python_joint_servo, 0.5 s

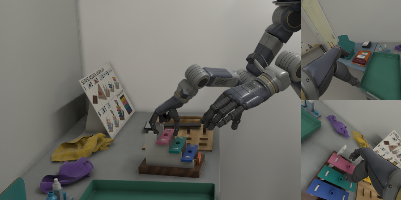R joints 0 37 -37 71 -10 -80 57, 597 -74 936, 1 0 -100, 93 -37 1, 55, tips 15 12 124, 23 82 125, 6 82 125, -10 40 62, -22 39 57. L joints 14 17 17 117 14 -75 7, 512 352 1100, 46 -15 -87, -80 -49 -34, 96, tips 15 12 123, 21 -106 124, 4 -106 125, -13 -107 122, -28 -104 102. Torso joints 692. Base. Camera 791 1337 1438, -10 -96 -26, -99 11 -4
right.servo_j([-0.003, 0.652, -0.648, 1.242, -0.167, -1.402, 0.990])
right.gripper.move(0.055)
right.move_thumb(0.015, 0.012, 0.124)
right.move_index(0.023, 0.082, 0.125)
right.move_middle(0.006, 0.082, 0.125)
right.move_ring(-0.010, 0.040, 0.062)
right.move_little(-0.022, 0.039, 0.057)
left.servo_j([0.246, 0.289, 0.290, 2.040, 0.245, -1.309, 0.116])
left.gripper.move(0.096)
left.move_thumb(0.015, 0.012, 0.123)
left.move_index(0.021, -0.106, 0.124)
left.move_middle(0.004, -0.106, 0.125)
left.move_ring(-0.013, -0.107, 0.122)
left.move_little(-0.028, -0.104, 0.102)
torso.move(0.692)
base.move(0.000, 0.000, 0.000)

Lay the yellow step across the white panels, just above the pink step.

right.servo_j([0.108, 0.665, -0.600, 1.455, -0.112, -1.553, 0.803])
right.gripper.move(0.060)
right.move_thumb(0.015, 0.009, 0.124)
right.move_index(0.023, 0.084, 0.125)
right.move_middle(0.006, 0.085, 0.125)
right.move_ring(-0.010, 0.040, 0.066)
right.move_little(-0.021, 0.039, 0.059)
left.servo_j([0.245, 0.289, 0.289, 2.041, 0.244, -1.310, 0.117])
